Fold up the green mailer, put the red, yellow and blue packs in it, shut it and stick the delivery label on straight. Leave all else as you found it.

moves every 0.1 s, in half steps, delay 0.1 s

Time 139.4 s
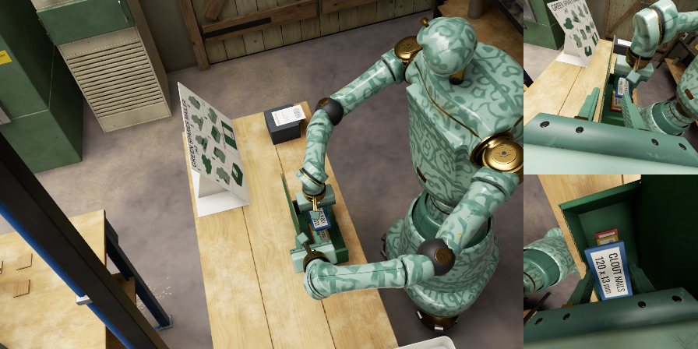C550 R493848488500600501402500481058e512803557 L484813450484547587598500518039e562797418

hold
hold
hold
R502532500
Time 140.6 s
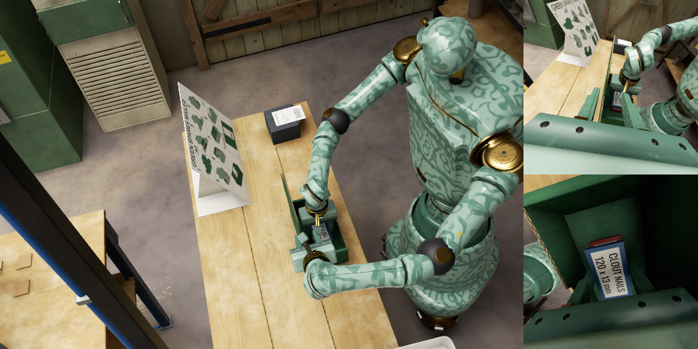C550 R493866488500600500402500482058e516813556 L483813451484547587598500518039e562797418

hold
hold
R500498502
hold
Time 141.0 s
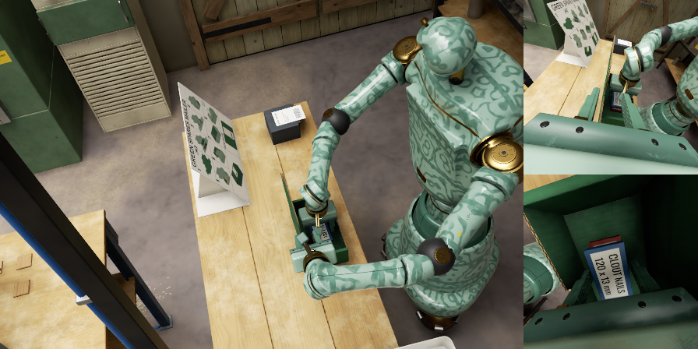C550 R493867488500600500402500481068e516813556 L483813451484547587598500518039e562797418

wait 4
R502498502
hold
hold
hold
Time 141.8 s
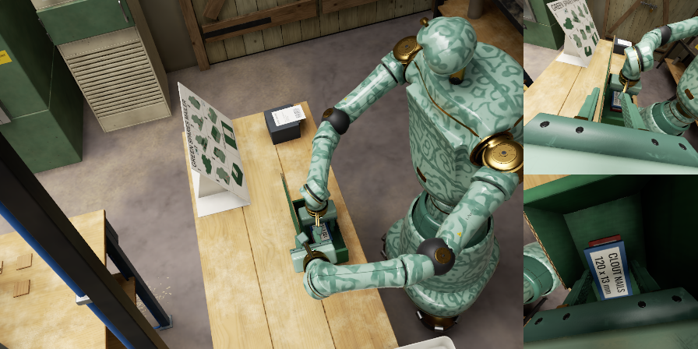C550 R493866488500600500402500482068e516813557 L483813451484547587598500518039e562797418

R500458500
R500418502500500500497
R496406516496500500500
R495418532492500497491
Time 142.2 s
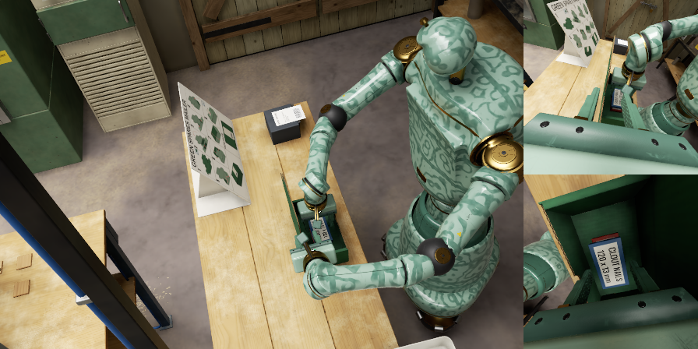C550 R492856488500600499402500481064e514809557 L483813451484547587598500518039e562797418

R486436559484500496500
R482450581477500494491
R478458594473500493500e485520625
R478460598473500493491e497522624
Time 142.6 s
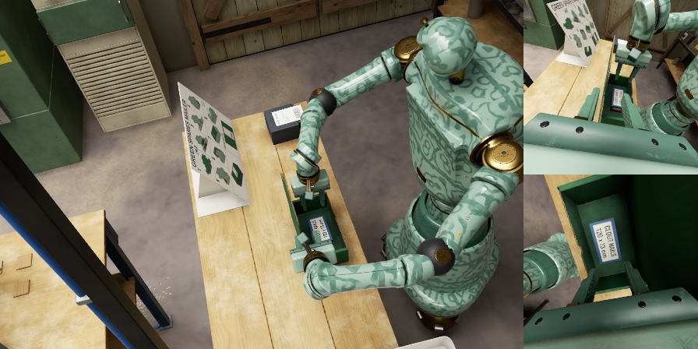C550 R489844501502599486402499482047e507806573 L483813451484547587598500518039e562797418

R478460598473500493500e506518621
R476460596473500493494e512514614
R467460589471500493500
R456460576467500493500 L500500504
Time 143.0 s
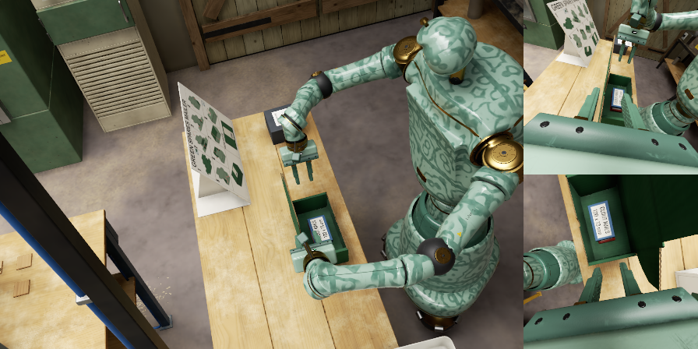C550 R484836521506594467402500482032e508810598 L483813451484547587598500518039e562797418

R435462550461500492500 L498508518
R419468524459500492500 L494518536e499530514
R432492495466500495500 L492522543500498500500e496540518
R461516472476502496500 L493524546e496538518
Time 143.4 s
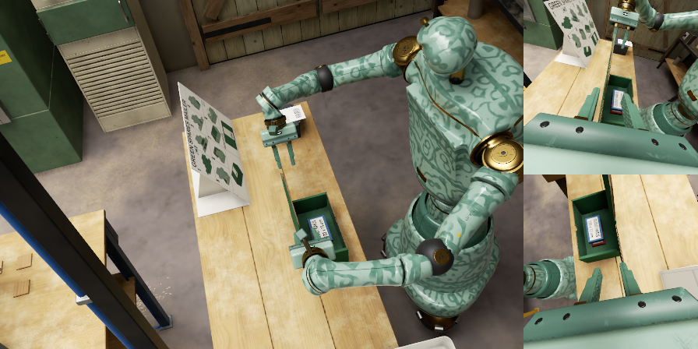C550 R470829530511581443402500481032e511813609 L482815456484547587598500518039e562799419

R488534459 L496520542
R505542456 L496518538
R507532467500500502500 L496512524
R504518482500500502468 L499506514500500500461
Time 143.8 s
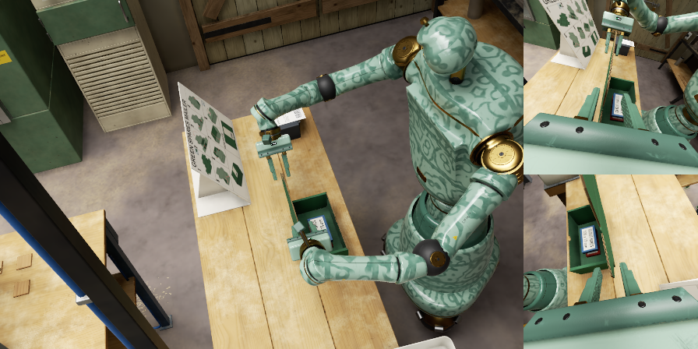C550 R468836522513577437402501481032e512818602 L481820464484547587598500519039e561806422

R503506494
L502500502
hold
hold
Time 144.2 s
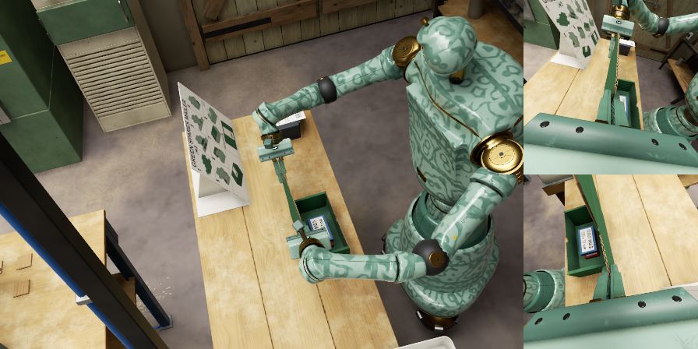C550 R468837521512577437402500481002e513819601 L481820465483547586598500519003e561806423

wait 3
L504498500
hold
hold
L510500503494502538500
L516502504488502575500
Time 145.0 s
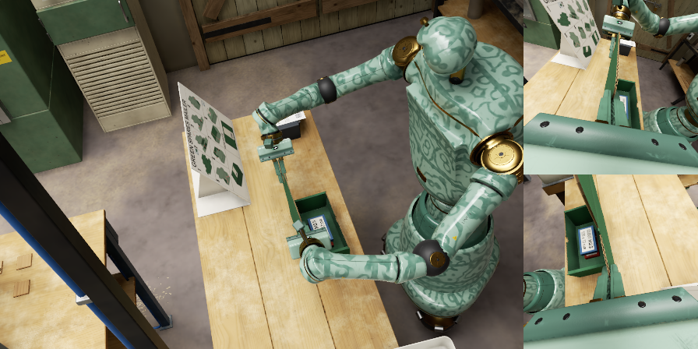C550 R468837521512577437402500481002e513819601 L481820465482547586598502520003e561807423

L520504502484502593500
L518506502484502593500
L516508502482502595500
L514510499482502595500
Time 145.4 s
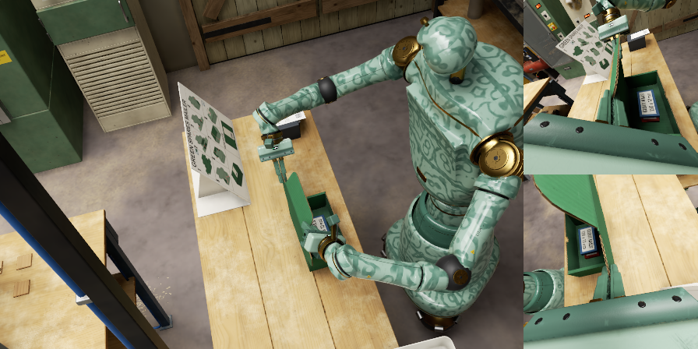C550 R468837521512577437402499481002e513819601 L484821466454537581577562515003e576822419

L512512499482500595500
L508514499484500595500
L504514496484500595500
L502514496484500595500
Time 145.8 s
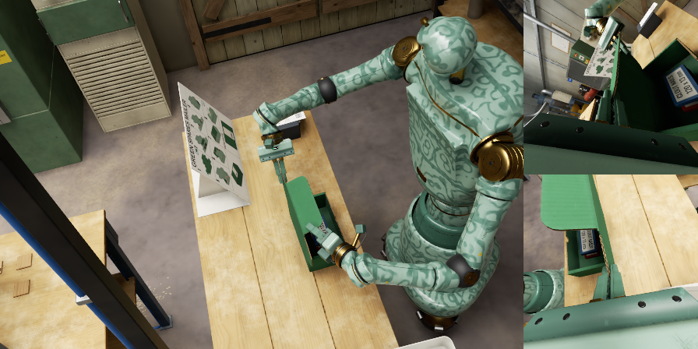C550 R468837520511577437402499481002e513819601 L486824466439510578521598504003e587840429

L500514496484498595500
L498512496485496583500e475526582
L500502496498498524500e488512541
L504490498508500459522
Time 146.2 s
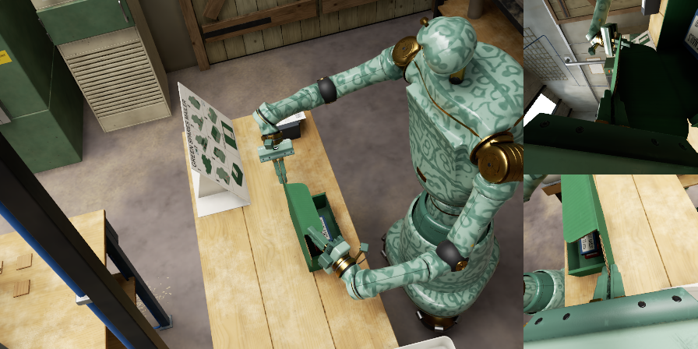C550 R468837520512577437402499481002e513819601 L485827466441483579463593493003e585849446

L506482499516500423500
L509480493517500417500
L525482470513500433500
L544482442509500451500
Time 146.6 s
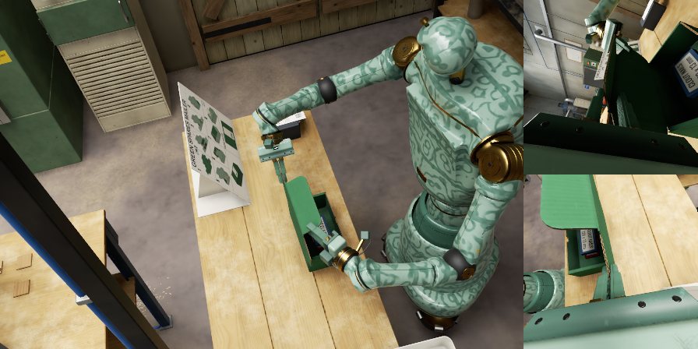C550 R468837521512577437402500481002e513819601 L486824465438506578513599503025e587846437

L543484432505498454500
L526490438501496450504
L508498446496492437500
L499502448493490429500
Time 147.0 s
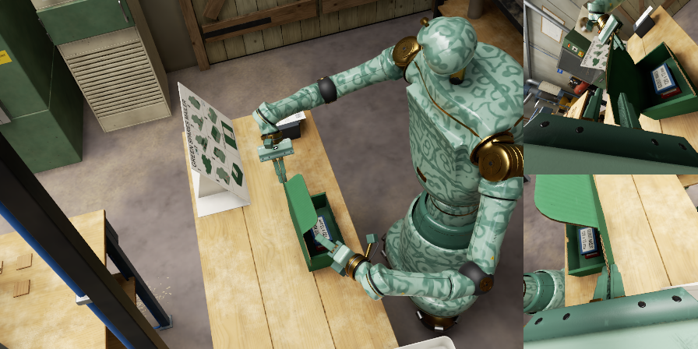C550 R468837521512576437402500481002e513819601 L493822452441525576547588507029e593836420

L495504447494488425500
L495506451493488427503
L490508459491488427500
L485512470491486427500
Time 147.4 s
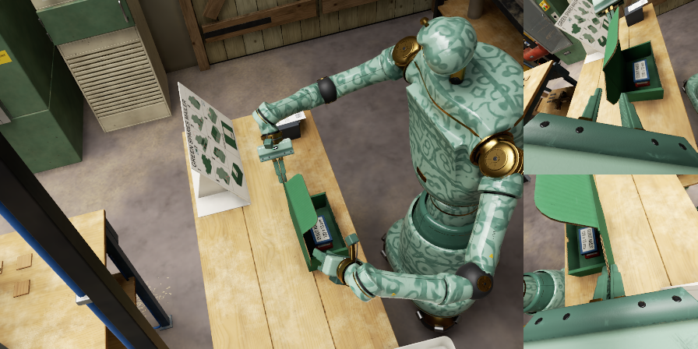C550 R468837521512576437402500481002e513819601 L492823441456556570584553510032e586818410

L475520487491486429500
L470528503492488437500
L472536521495492453500
L480546536495494471500
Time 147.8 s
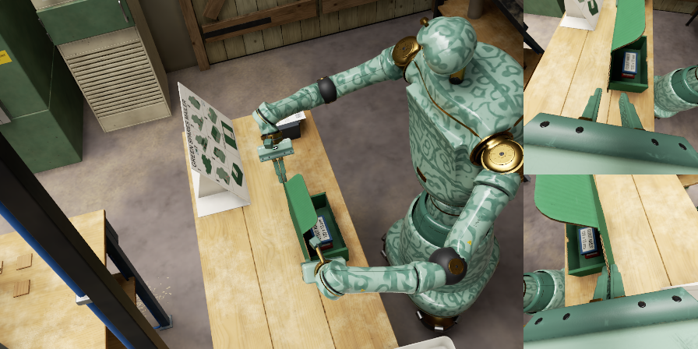C550 R468837521512577437402500481002e513819601 L487828439482574565598509517032e569802414

L487554545497498486500
L492552543498498496468
L495534530
L499512512500500502500
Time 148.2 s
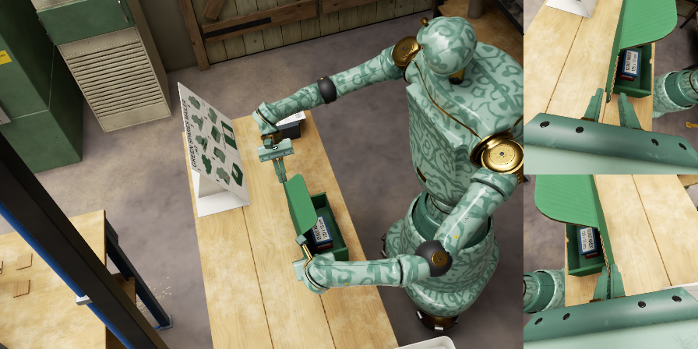C550 R468837521512577437402500481002e513819601 L484838447488577563598499519012e562804421

hold
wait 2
R502498498500506500500 L502500504500496500500
R512500499500532498500 L511500507500470500500
R524498498500560498500e532534543 L523500510500440500500
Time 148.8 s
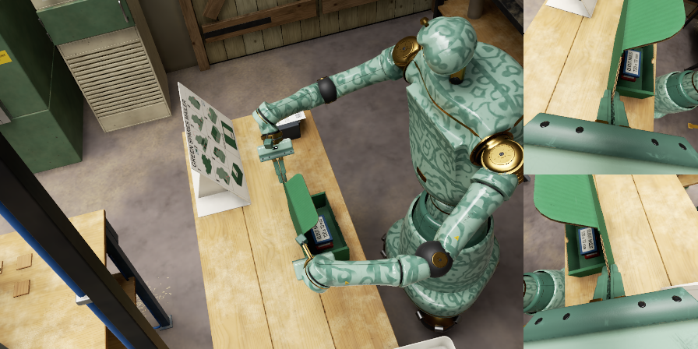C550 R468837521511577437402500483002e513819601 L484839447487577563598500520002e563805421

R535500496500578500500e538538544 L530502517500420500500
R537500490502586498500e527528527 L532502521502412498500
R538502484502588498500e514520497 L529502527502410498500e570514465
R534502477500590496500e502520464 L525502531502410498500e540510484
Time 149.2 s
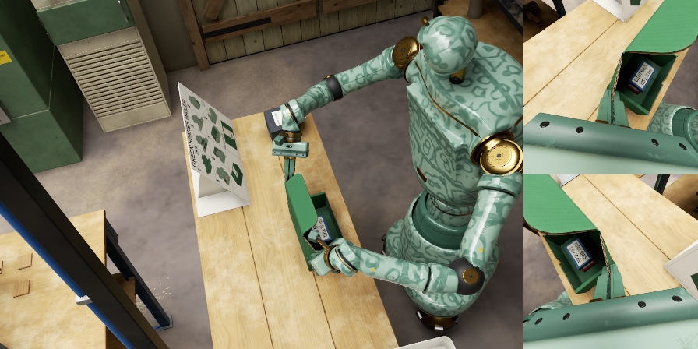C550 R473837521477577440406499534002e519826610 L489839450457577547575501567003e582811409

R531502473500590496500e493520429 L519504534502410498500e504512504
R525502468500590496500 L512504535502408498500
R524508466495590508500 L510510535503408510500
R528516465489588525500 L514518536503410528500
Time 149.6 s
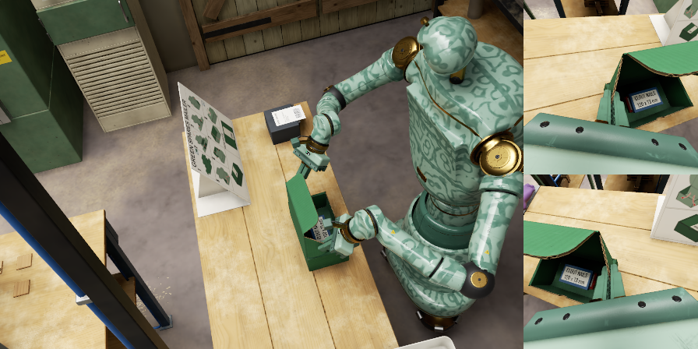C550 R479837516445577467448499585003e519830597 L493839457437577511518501598003e584813408

R533520475484566539500 L519522528502432540500
R531522489486530541500e525526491 L521522514501466544500
R524524500490506543500e502504534 L519522506495490544500
R522526504492500543500e498498540 L522524504493498544500
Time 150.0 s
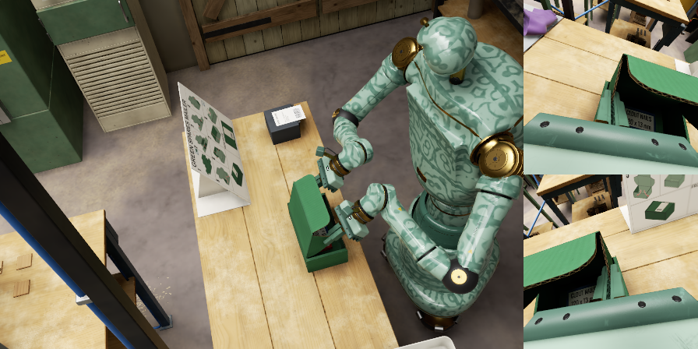C550 R485840512419558492491503600002e526838582 L497842462421558478472498596003e582826418

R520528504492500543500e501502528 L522526502493498544500
R518530504492500543500e504504521 L518526502493500544500
R512524503495500534500e505504511 L512520501495500534500
R508512503e504502502 L508508501
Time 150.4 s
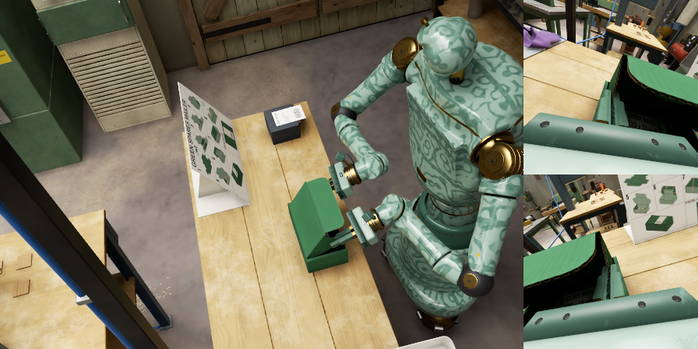C550 R489846512405530488489506599002e526838589 L500848463408529475473495596003e592832417

hold
hold
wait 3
L500496500
hold
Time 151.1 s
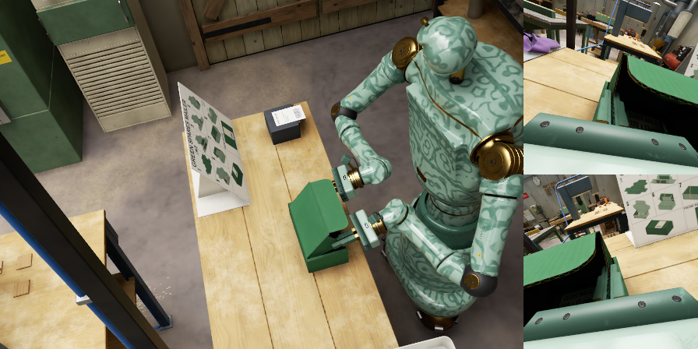C550 R490847512404523488489506599002e526838589 L501849463406523475473494596003e594833417

hold
hold
R500498500500500500500
hold
hold
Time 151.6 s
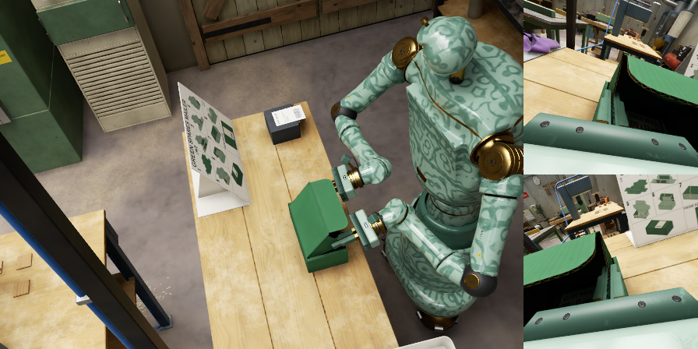C550 R490847512404524487488506599002e526838589 L501849463406523475473494596003e594833417

hold
R500500500500500500500
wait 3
R500500500500500500520
hold
hold
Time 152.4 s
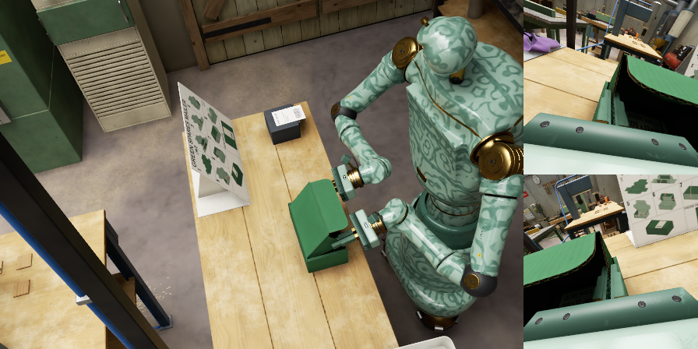C550 R490847512404524487488505599016e526838589 L501849463406523475473494596002e594833417

R502498500
hold
R527492509500484502500
R560486520504458504500
R565484535509448493500e460438596
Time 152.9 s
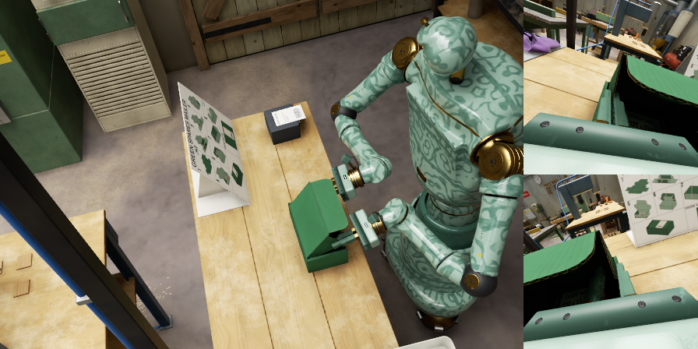C550 R491846513404523484485505599022e525838591 L501849463406523475473494596002e594833417

R542486543516454478500e456418594
R512488543524466464500e461408584
R489488545529474455507e466398577
R480482538531472453500
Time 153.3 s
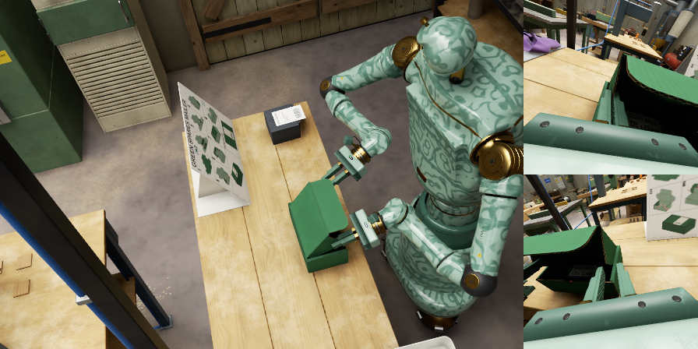C550 R500844522420543457453500588024e516818614 L501849463406523475473494596002e594833417

R479476526531466457513
R481466508528454467500
R483458494525444472513
R483450486523440476500
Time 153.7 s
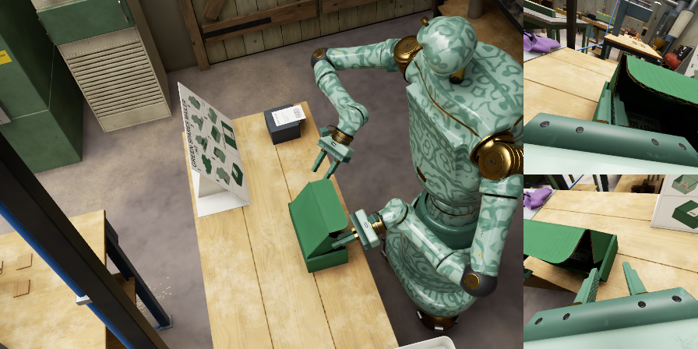C550 R496840526444569453434498575043e513801622 L501849463406523475473494596002e594833417

R482446482520438478514
R482448476518434480500
R485448470518432480505
R490458461518440480500
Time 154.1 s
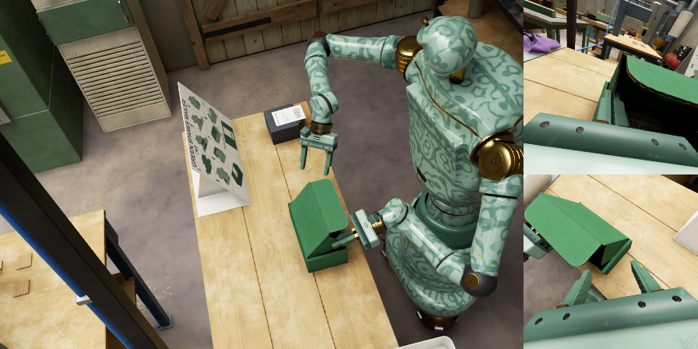C550 R493830522479583449408501539070e511787623 L501849463406523475473494596002e594833417

R497470447518450482500
R504486426518458482500
R508494406518462482500
R509500394518464482500
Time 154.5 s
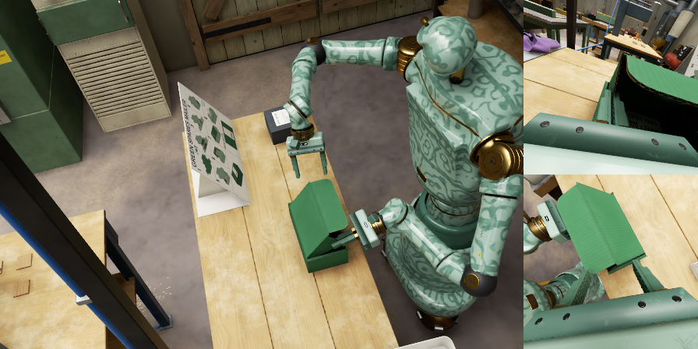C550 R492824512510590458401512502075e504781604 L501849463406523475473494596002e594833417

R509502392518466482492 L502498500502502502520
R510512421513476487500
R514526459506490497486
R513536487 L528492505498510500500
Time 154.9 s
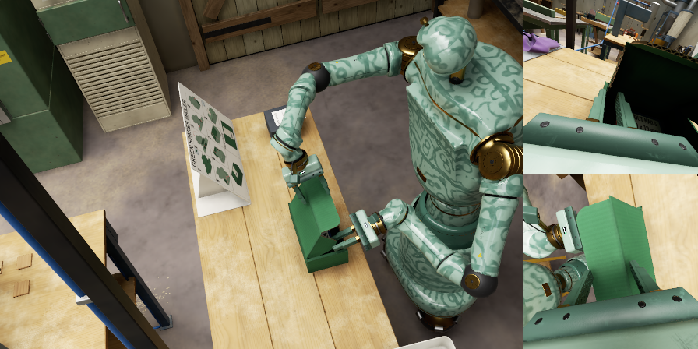C550 R494825491531592474405526481067e504780572 L501849463406523476474494596023e594833417

R513540493 L566484507494526499500
R509530493 L575484490501528492500
L558492466514520479500e557418434
R500504500 L528502445528508465500e542406440
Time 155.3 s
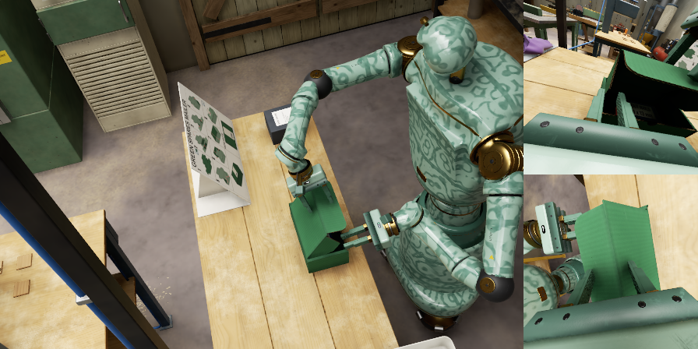C550 R496832489530592475405526480060e505784570 L511847463404525488486495599022e603826409

L507510430537500452495
L480516436542502446500
L455524453540512446493
L435524471537520452500e453446491
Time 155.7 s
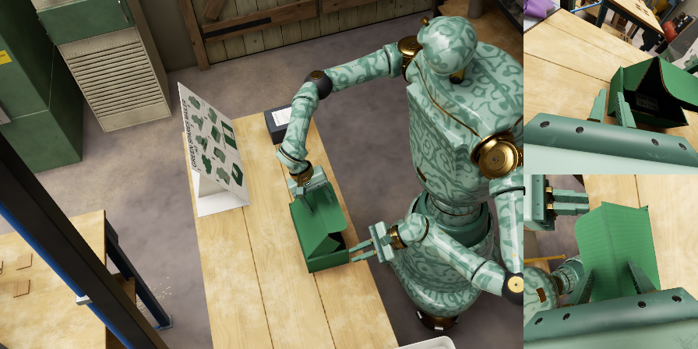C550 R496832489530592475405526481060e505784570 L512850449419558503484473595012e608805398

L432520481532522459500e436456499
L431518483530522463496
L431520483530522463500
L431518485530522463500e410516537
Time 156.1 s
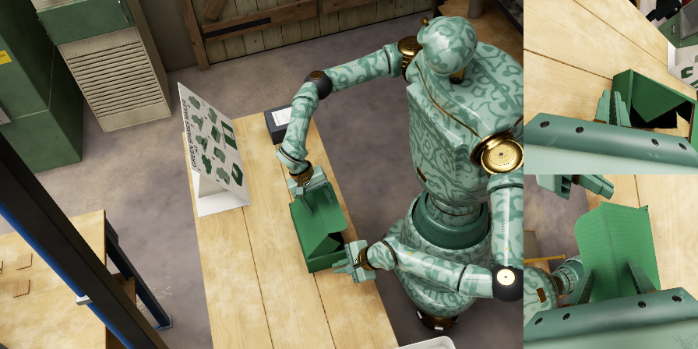C550 R496832489530592475405526481060e504784570 L498855444441575529487455588007e593798400

L437514491530522467494
L448514497525520472500
L456510495521516476500
L458510494518514478500
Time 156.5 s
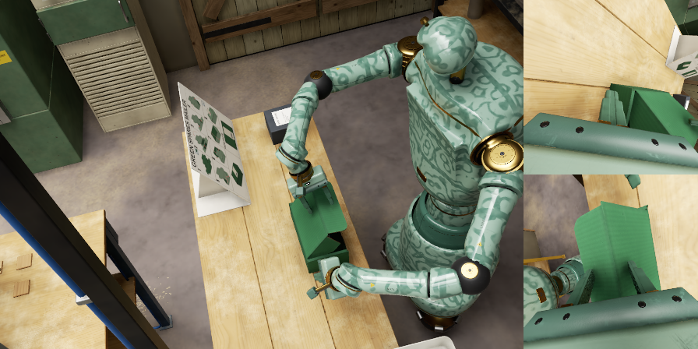C550 R496832489530592475405526481060e505784570 L487858442462578550488443581000e578802408

L460510498516512480500
L461512524514510483500
L465514551510506485500
L474516580505504490500e452514577
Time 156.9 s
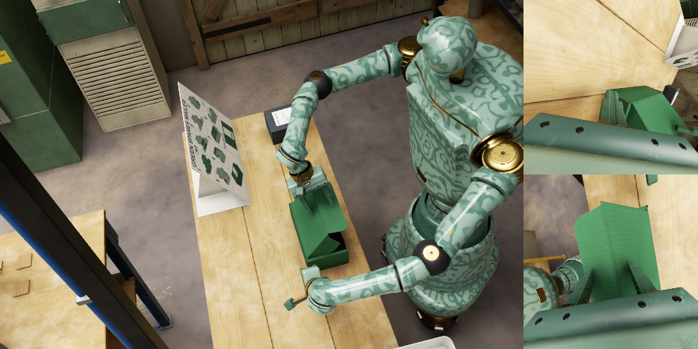C550 R496832489530592475405526481060e505784570 L478860443479575563487434574000e559804425

L482516599
R506510501506498519500 L490514597
R510522501512496539496 L495510588
R510528501517496550500 L507506569
